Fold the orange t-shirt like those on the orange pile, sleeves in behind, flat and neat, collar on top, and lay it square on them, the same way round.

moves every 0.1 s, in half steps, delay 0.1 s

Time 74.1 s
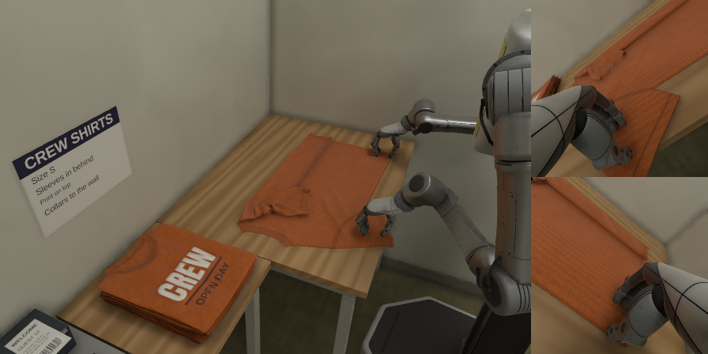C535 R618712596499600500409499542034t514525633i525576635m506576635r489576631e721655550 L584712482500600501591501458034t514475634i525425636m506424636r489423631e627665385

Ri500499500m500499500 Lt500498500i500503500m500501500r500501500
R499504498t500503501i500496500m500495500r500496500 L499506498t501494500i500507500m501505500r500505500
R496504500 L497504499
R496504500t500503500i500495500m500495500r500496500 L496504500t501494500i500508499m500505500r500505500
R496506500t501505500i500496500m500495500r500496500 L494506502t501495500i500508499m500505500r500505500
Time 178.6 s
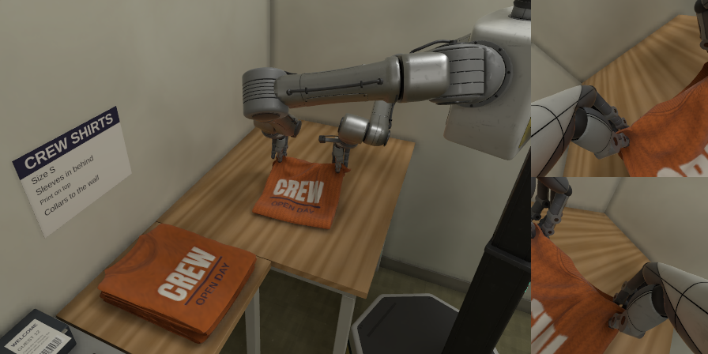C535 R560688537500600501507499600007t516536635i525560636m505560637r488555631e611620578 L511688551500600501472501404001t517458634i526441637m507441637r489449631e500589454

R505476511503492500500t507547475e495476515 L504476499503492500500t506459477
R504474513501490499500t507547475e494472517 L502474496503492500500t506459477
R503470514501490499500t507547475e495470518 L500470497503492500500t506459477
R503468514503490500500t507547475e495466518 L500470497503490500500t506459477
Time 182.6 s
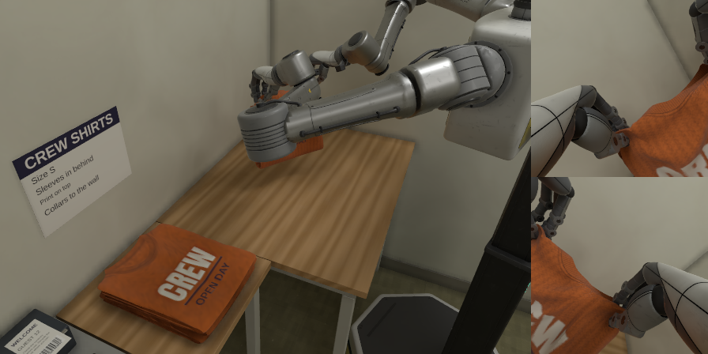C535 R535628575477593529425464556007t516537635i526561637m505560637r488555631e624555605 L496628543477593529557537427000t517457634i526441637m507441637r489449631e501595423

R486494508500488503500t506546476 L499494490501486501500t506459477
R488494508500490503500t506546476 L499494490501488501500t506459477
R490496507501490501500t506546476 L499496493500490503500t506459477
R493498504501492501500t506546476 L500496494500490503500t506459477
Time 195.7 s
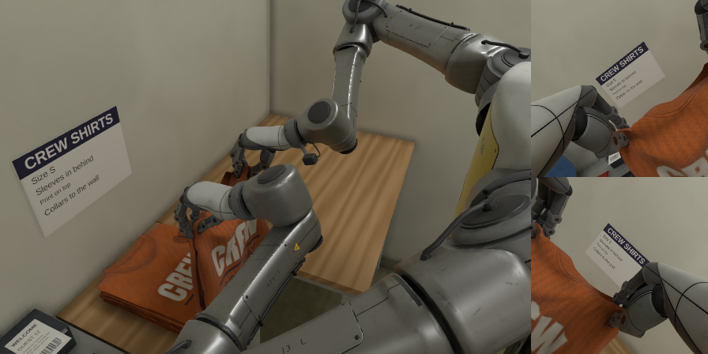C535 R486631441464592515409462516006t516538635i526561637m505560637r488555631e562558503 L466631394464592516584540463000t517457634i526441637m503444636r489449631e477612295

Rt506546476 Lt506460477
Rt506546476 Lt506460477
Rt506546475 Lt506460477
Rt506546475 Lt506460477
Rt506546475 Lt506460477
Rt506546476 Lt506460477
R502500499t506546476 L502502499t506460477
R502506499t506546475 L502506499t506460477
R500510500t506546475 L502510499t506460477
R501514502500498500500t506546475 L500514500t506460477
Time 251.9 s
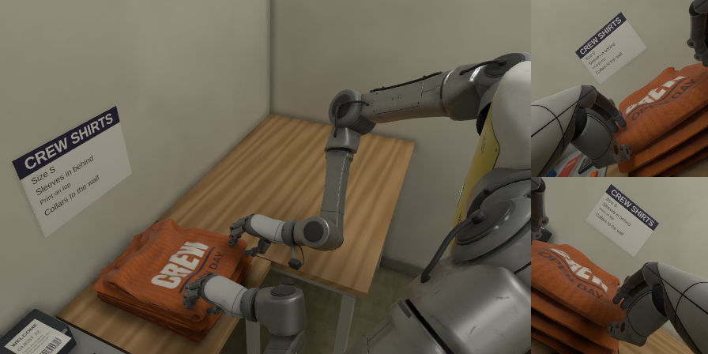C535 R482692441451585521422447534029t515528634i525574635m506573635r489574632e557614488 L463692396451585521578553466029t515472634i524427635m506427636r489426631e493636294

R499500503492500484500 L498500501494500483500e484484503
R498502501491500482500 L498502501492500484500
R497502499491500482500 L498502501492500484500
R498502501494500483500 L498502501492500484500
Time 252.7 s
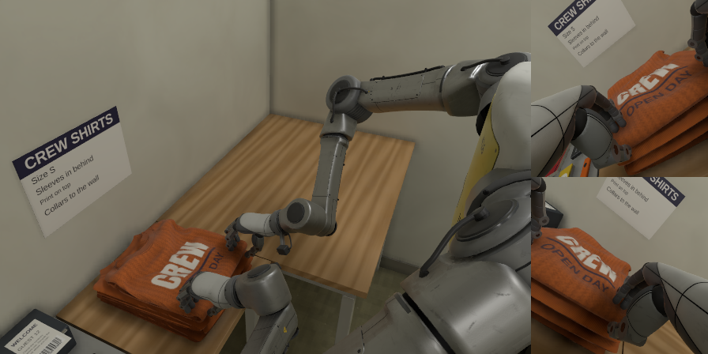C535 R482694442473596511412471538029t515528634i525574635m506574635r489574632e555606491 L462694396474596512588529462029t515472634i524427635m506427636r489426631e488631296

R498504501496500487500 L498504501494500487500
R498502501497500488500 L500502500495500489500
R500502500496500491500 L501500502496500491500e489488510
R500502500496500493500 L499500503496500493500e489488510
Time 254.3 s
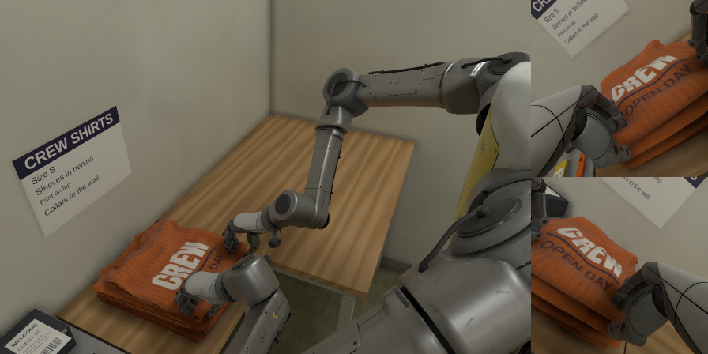C535 R481696442484598507410483539028t515528634i525573635m506573635r489574632e553602491 L462696397484598507590518461029t515472634i525427635m506426634r489426631e485628297

Ri501501500 Lm500500501
R500500500 L502502499
R500502500
hold
Rm499500500 L500502500
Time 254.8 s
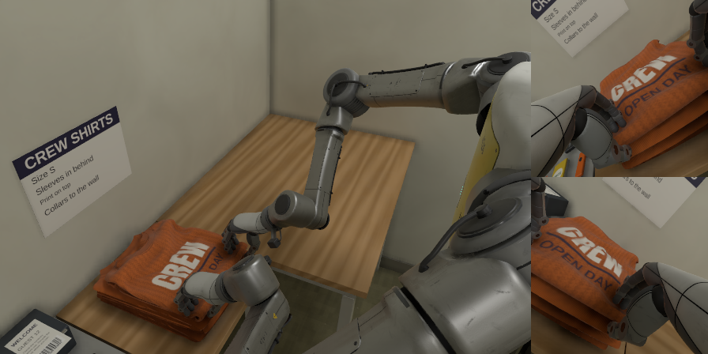C535 R481696442484598507410483539029t515528634i525574635m507573635r489574631e553603491 L462696397484598507590518461029t515472634i524427635m506426635r489426631e485628297

R502502499
Ri500500501
Rm500501501 Li501500501
Ri499499501
hold
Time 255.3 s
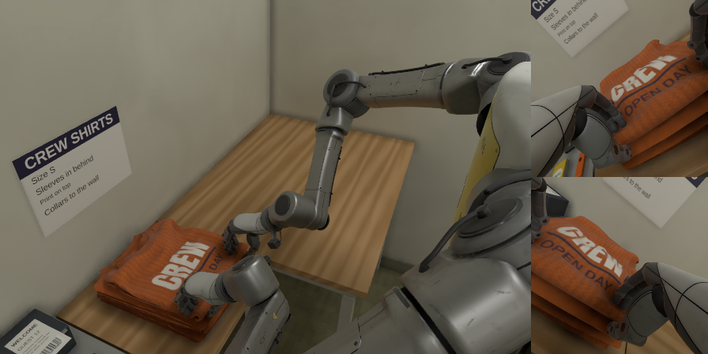C535 R481696442484598507410482539029t515528634i525573636m506573635r489574631e553603491 L462696397484598507590518461029t515472634i525427636m506427635r489426631e485628298

hold
Ri500500499
hold
R501502502
R499502503 L500502500500500500500i500500499
R498502501501500502500 L498502501
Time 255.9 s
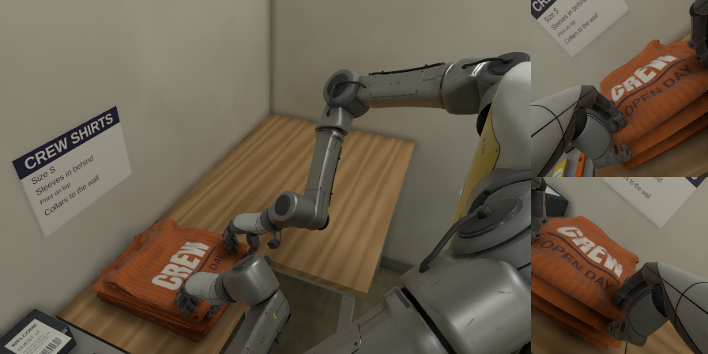C535 R481696442484598507410482539028t515528634i525573635m506573635r489574631e553603491 L462696397484598507590518461029t515472634i525427636m506427635r489426631e485628297

R496500502 L496502502501500502500
R495500503501500502500i500501500 L495502503
R495502504502498504500m500503500 L495502503501500502500
R496502502 L495500503501500502500i500498501
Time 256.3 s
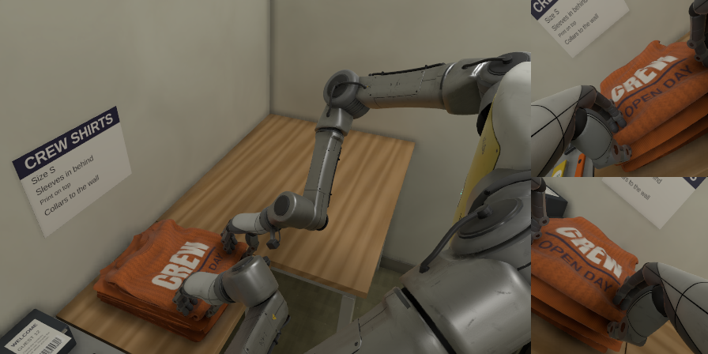C535 R480696443482598508410480539028t515528634i525573635m506572635r489574631e553604490 L461696397482598508590519461028t515472634i525428635m506427635r489426631e486628298

R497500504501500502500m500503501 L496500502501500502500
R496500502 Lm501499501
L497502499
Ri501501501m501501501 Lt500499500i500497501
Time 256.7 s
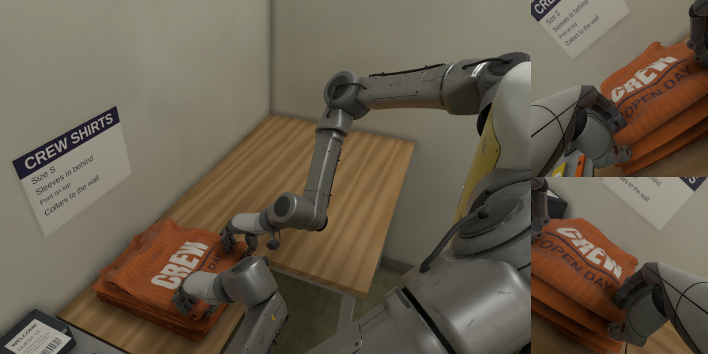C535 R479696443481598508410480538030t515527634i525573635m506574635r489574631e553604490 L460696398482598508590520461029t515473634i525428635m507427636r489426631e486629298

Rt500501500
Rt500501500 Lm500499500
hold
Lm499500500
Ri500499500m499500500r500499500 Lt500499500i500499500m499501500r500501500
R498500501t501504500i500495500m499496500r500496500 L498500501501498502500t501496500i500504500m499504500r500504500
R496500502499500503500t501505500i500494500m500494500r500495500 L496500502500498504500t501495500i500505500m500506500r500505500
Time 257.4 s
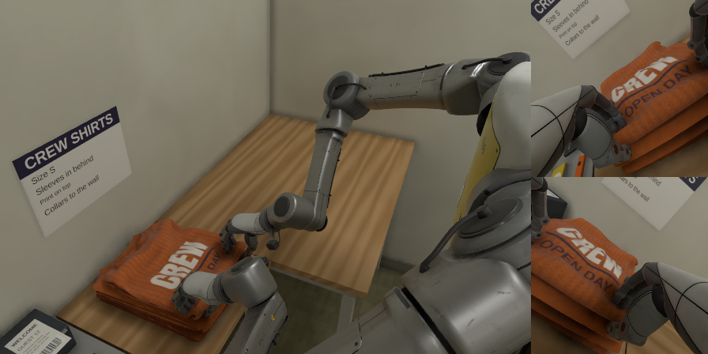C535 R479697443481598508410479538029t515528634i525572636m507574636r489573631e553604490 L460696398481598508590520461028t515472634i525427635m506427636r489427631e486629298

R496500502501500506500i500494500r500495500 L496500502501498506500t501494500i500505500r500505500
R497500504503500505500t501506500i500493500m500494500r500494500 L496500502501500506500t501495500i500506500m500506500r500505500
R496500502504500507500t501505500i499493500m500494500r500494500 L496500500504500507500t501495500i500506500m500506500r500505500
R496500502504500509500t501505500i499492499m500494499r500494500 L497500499504500509500t501495500i500506500m500506500r500505500
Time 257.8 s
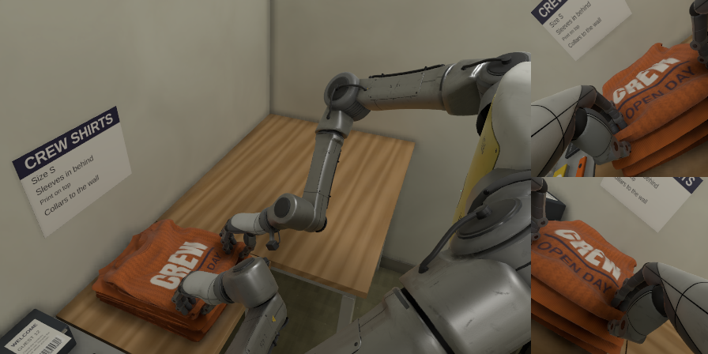C535 R478696443478597509411476538018t515532635i525565636m507568636r489566632e554605490 L459696398477597509589524462016t516466635i525434636m506433636r489433631e487630298

R499502503504500513500t501506500i500492499m500493499r500494500 L498502501505500511500t501495500i500506500m500506500r500505500
R499502503505500515500t501507499i500492499m500493499r500494500e503518492 L496502502504500513500t501494499i500507499m500507499r500505500
R499502503505502511500t501507500i500493500r500494500 L498502501503500512500t501493499i500508499m500507499r500506500
Rt500502499i499492499m500494500r500494499 Lt501497499i500508499m500508499r500506500
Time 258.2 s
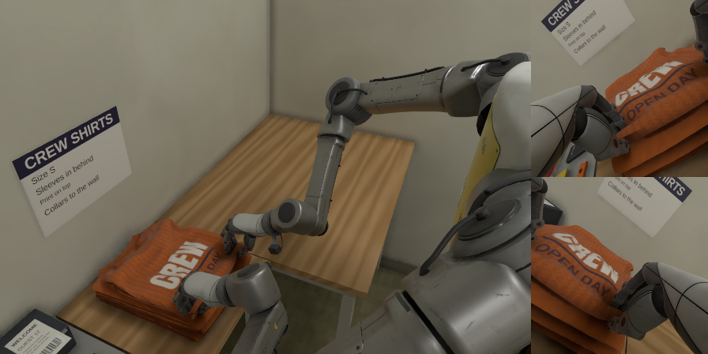C535 R477696444469594513413467537009t516534635i526559636m507561636r489559632e554608489 L458696399469594512587533462008t516464635i525439636m507439636r489440632e488632298

R500502500501500502500i499493498m500494499r500493499 Lm500508499r500506500
R500502500m499493499 Lt501495499i499505499m500504498r500506500
Ri500498499m499493499 Lt503477493i497512495m499507496
Rt501506499i500498499m500498499 Lt505461484i495521490m499512493r500503499
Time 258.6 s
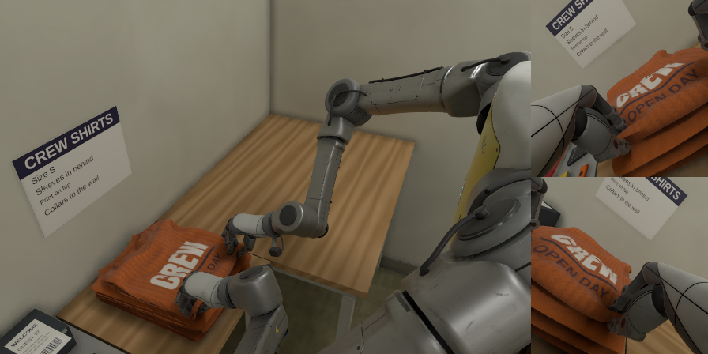C535 R476696444468594513414466537007t515531635i525552635m507556636r489553632e554608489 L457696399468594513586534463007t516465635i526442637m507442637r489446632e489632298

Rt503524493i497490496m500495497 Lt507453475i494526486m499515491
Rt505540484i494482491m499490494 Lt506454476
Rt507549476i493477487m499487492 Lt506455476m497515492
Rt507547477 Lt506455476i494527487
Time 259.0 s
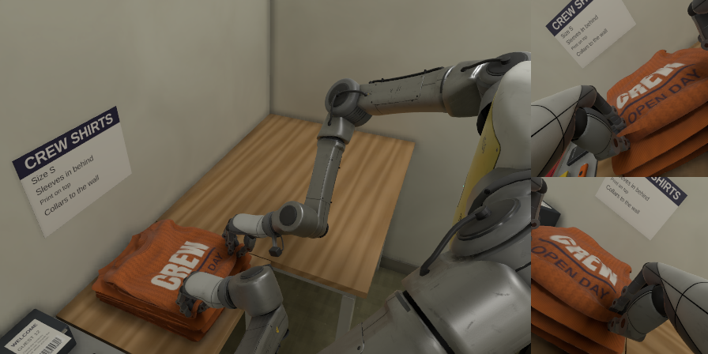C535 R476696444468594513414466537004t516533635i526552635m507556636r489553632e554608489 L458696399468594513586534463003t516462635i525443636m510442636r489447632e489632298

Rt506546477m498486493 Lt506455476m495516492
Rt506546476 Lt506455476
Rt506546477 Lt507454475i493527486
Rt506546477 Lt507454475
Rt507546477 Lt507454475
Rt507547476m496486492 Lt507454475
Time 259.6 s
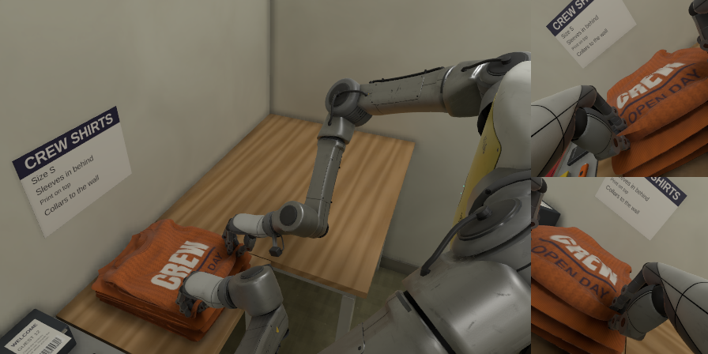C535 R477696444468594513414466537003t516535635i525553635m509556636r489554632e554608489 L458696399468594513586534463003t516462635i526443636m510442637r489447632e489632298

Rt507546476 Lt507454475
Rt507546476m497485492 L500502500500500500500t507454475
R501504502t506546476 Lt507454475
Rt506546476 Lt507454475
Rt506546476 Lt507454475
Rt506546476 Lt507454475
Rt506546476 Lt507454475
Rt506546476 Lt507454475
R503500501t506546476 L500500500501500502500t507454475
R503494501501500502500t506546476 L500494500t507454475
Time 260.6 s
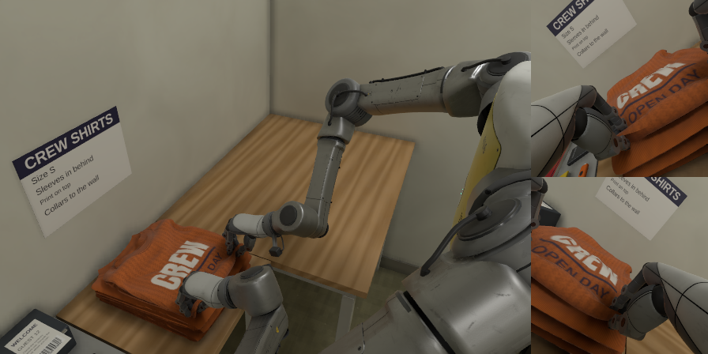C535 R477696444468594513414465537003t516535635i525553636m505556636r489553632e554608489 L458696399468594513586535463003t516462635i526443636m510442637r489447632e489632298

R503484501502500504500t506546477 L501484497501500502500t507454475
R503474501502500504500t506546477 L499472498502500504500t507454475e490488498
R503466501503500505500t506546477 L500466500503500505500t507454475e488486499
R503462501503500505500t506546476i492474486 L500462500504500507500t507454475e492488497
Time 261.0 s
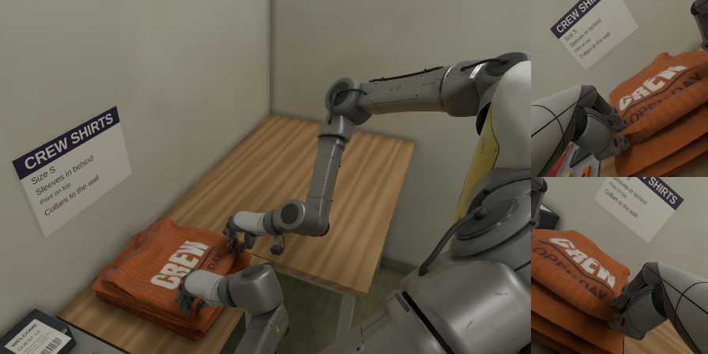C535 R477692444466593514414463537003t516536635i525554636m505556636r489553632e555607491 L457692399466593515585537464003t516462635i526443636m510442637r489447632e487631297

R502460499503500505500t506546477 L500460500504500507500t507454475e494490496
R500460500503500505500t506546476 L498458501503500505500t507454475e492488497
R498460501503502505500t506545477 L496460502503500505500t507454475e490486498
R496460502503502505500t506545477 L495460503503500505500t507454475
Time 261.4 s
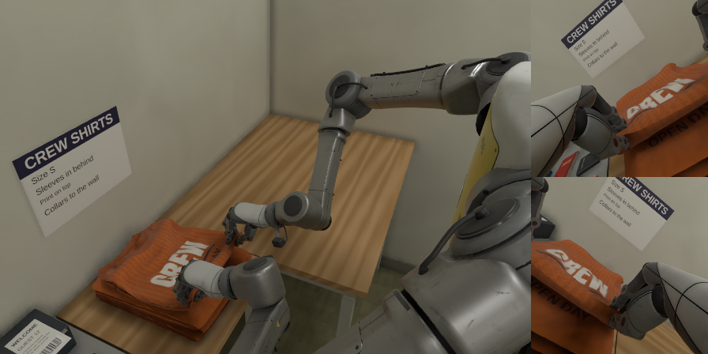C535 R476684444463591516416459536003t516536635i526554636m505556636r489554632e555603492 L456684399462591516584541465003t516462635i526443636m510442637r489447632e486628296

R495460503504500507500t506545477e495480504 L495460503503500505500t507454475
R493462504t506545477e496478506 L492460502501500506500t507454475
R491462504503500505500t506545477e495478504 L491462504501500506500t507454475
R489464505503500505500t506545477e495480504 L491464504503500505500t507454475
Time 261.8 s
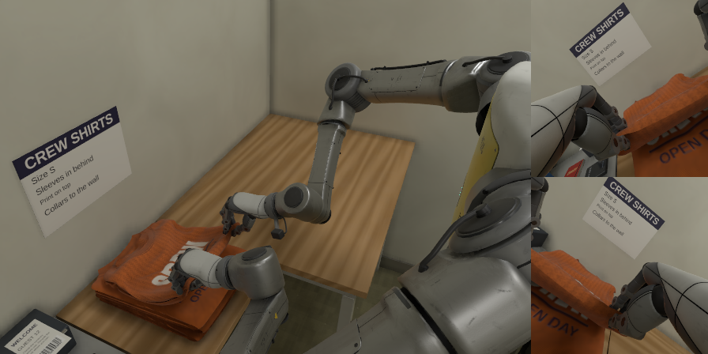C535 R474676445459590518418455535003t516536635i526554636m505556636r489554632e554598494 L454676400458589518582545465003t516462635i526443636m510442637r489447632e484625296

R491468504503500505500t506545477e497484504 L493468504503500505500t507454475
R493476504t506545477e499490503 L495476503t507454475
R496484502t506545477e498492501 L496484502t507454475
R500494500499500503500t506545477e497498499 L500492500501500502500t507454475
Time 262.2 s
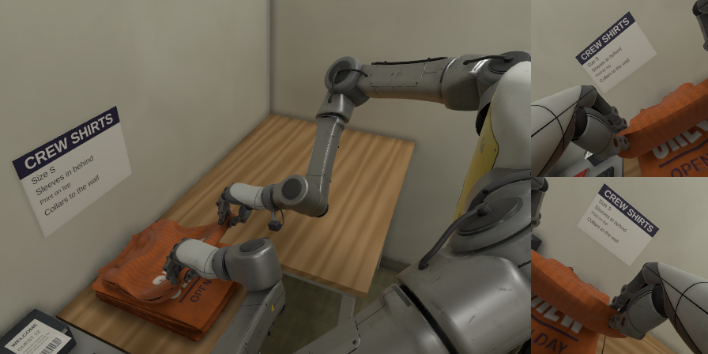C535 R472670446457588519419453535003t516536635i526554636m505556636r489554632e554596494 L453670401456588519581548466003t516462635i526443636m510442637r489447632e483624296

Rt506545477 Lt507454475
Rt506545477 Lt507454475
Rt506545477 Lt507454475
Rt506545477 Lt507454475
Rt506545477 Lt507454475
Rt506545477 Lt507454475
Rt506545477 Lt507454475
Rt506545477 Lt507454475
Rt506545477 Lt507454475
Rt506545477 Lt507454475
Rt506545477 Lt507454475
Rt506545477 Lt507454475
Rt506545477 Lt507454475
Rt506545477 Lt507454475
Rt506545477 Lt507454475
Rt506545477 Lt507454475
Rt506545477 Lt507454475
Rt506545477 Lt507454475
Rt506545477 Lt507454475
Rt506545477 Lt507454475
Rt506545477 Lt507454475
Rt506545477 Lt507454475
Rt506545477 Lt507454475
Rt506545477 Lt507454475
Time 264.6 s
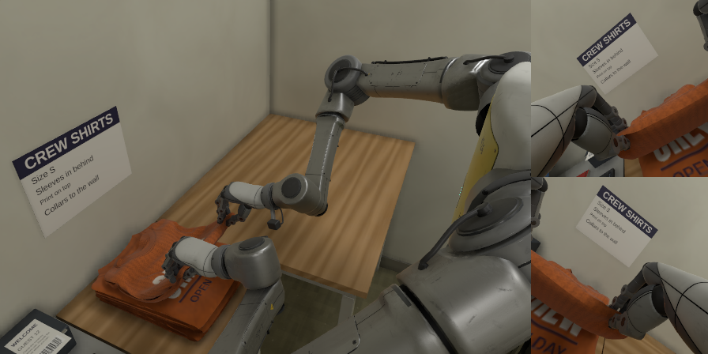C535 R472670446456588519419452535003t516536635i526554636m505556636r489554632e554595494 L452670401456588519581548466003t516462635i526443636m510442637r489447632e483624296

Rt506545477 Lt507454475
Rt506545477 Lt507454475
Rt506545477 Lt507454475
Rt506545477 Lt507454475
Rt506545477 Lt507454475
Rt506545477 Lt507454475
Rt506545477 Lt507454475
Rt506545477 Lt507454475
Rt506545477 Lt507454475
Rt506545477 Lt507454475
Rt506545477 Lt507454475
Rt506545477 Lt507454475
Rt506545477 Lt507454475
Rt506545477 Lt507454475
Rt506545477 Lt507454475
Rt506545477 Lt507454475
R503494501t506545477 L502496499t507454475
R501490502t506545477 L500492500t507454475
R498486501t506545477 L498486501t507454475
R496482502t506545477 L498482501t507454475
R496478502503500501500t506545477 L496478502501502502500t507454475
